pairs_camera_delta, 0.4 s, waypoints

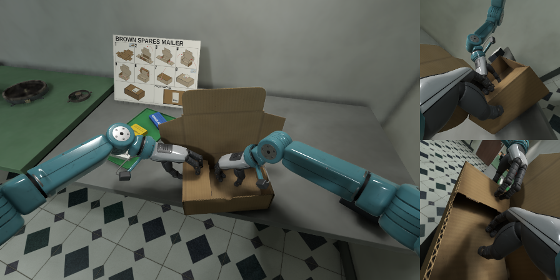R 62 132 667, 0 71 71, -90 -31 31, 36, tips 14 20 125, 22 73 126, 4 69 125. L -66 101 625, 36 64 68, -93 31 20, 41, tips 18 -20 124, 21 -74 125, 4 -77 125. Base. Head 0 45. Camera 1380, 0 -71 -70

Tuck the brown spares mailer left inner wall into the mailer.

R: position x=+5 y=+14 z=+9 rotation rx=-0.5 ry=-0.1 rz=-0.1 grip=-2 thumb thumb_x=+2 thumb_y=+0 thumb_z=+1 index index_x=-1 index_y=-5 index_z=+0 middle middle_x=+0 middle_y=+0 middle_z=+1 | L: position x=+0 y=+13 z=+19 rotation rx=-0.7 ry=-7.3 rz=+8.5 grip=-7 thumb thumb_x=-5 thumb_y=-4 thumb_z=-1 index index_x=-1 index_y=+3 index_z=-1 middle middle_x=+0 middle_y=+1 middle_z=+0 | base forward=+0 left=+0 turn_left=+0.0 | head pan=+0.1 tilt=+0.0
